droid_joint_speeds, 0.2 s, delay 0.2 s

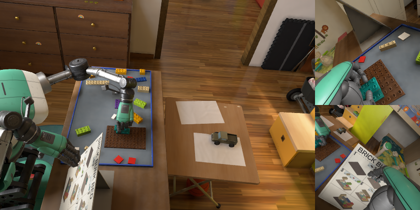R joints 159 62 -68 119 -75 112 -120, 423 -206 1032, 0 0 -100, 100 0 0, 96, tips 15 -12 123, 21 106 124, 4 106 125, -13 107 122, -28 104 102. L joints 122 41 -76 82 120 -83 -46, 608 94 829, -4 -1 -100, 2 100 -1, 11, tips 17 -28 107, 18 -63 109, 7 -45 63, -10 -43 56, -22 -42 51. Torso joints 26. Base. Camera 648 -717 1821, 10 70 -71, 99 -3 11

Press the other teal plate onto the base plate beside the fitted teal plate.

[0.00, 0.01, 0.00, 0.00, 0.00, 0.00, -0.01, 0.00, 0.000, 0.000, 0.000, 0.000, 0.000, 0.000, 0.000, 0.000, 0.000, 0.000, 0.000, 0.000, 0.000, 0.000, 0.000, -0.05, -0.01, -0.01, 0.03, -0.04, 0.05, 0.00, 1.00, 0.000, 0.000, 0.000, 0.000, 0.000, 0.000, 0.000, 0.000, 0.000, 0.000, 0.000, 0.000, 0.000, 0.000, 0.000, 0.000, 0.000, 0.000, 0.00]
